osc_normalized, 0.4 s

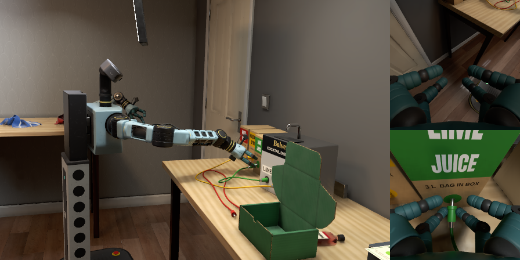R 659 -510 61, 79 -30 -53, -32 -95 7, 32, tips 19 -24 109, 19 24 109, -19 7 130, -19 -20 133. L 351 282 154, 50 -65 -57, -79 -61 0, 34, tips 19 25 110, 19 -25 109, -19 -21 131, -19 21 131. Base. Camera -412 -1977 546, 44 88 -18, 90 -44 4

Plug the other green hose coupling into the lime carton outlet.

[0.048, 0.000, 0.006, -0.184, -0.032, 0.158, 0.42, 0.000, 0.000, 0.000, 0.000, 0.000, 0.000, 0.000, 0.000, 0.000, 0.000, -0.018, -0.006, -0.005, -0.001, 0.002, 0.000, 0.000, 0.000, 0.40, 0.000, 0.000, 0.000, 0.000, 0.000, 0.000, 0.000, 0.000, 0.000, 0.000, 0.000, 0.000, 0.000, 0.000, 0.000]
